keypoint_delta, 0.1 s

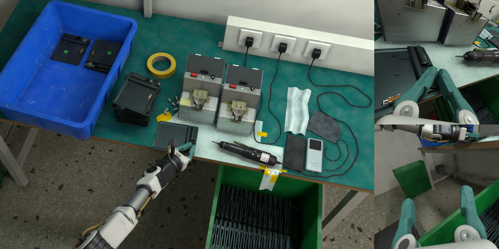R 203 1345 327, -74 7 67, 67 -4 74, 72. L 75 1302 728, 60 28 75, 78 0 -62, 0. Camera 1328, 4 84 53, 100 -5 0

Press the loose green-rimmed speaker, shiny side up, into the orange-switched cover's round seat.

R500500500500500500500499500 L500488500518499485482500514
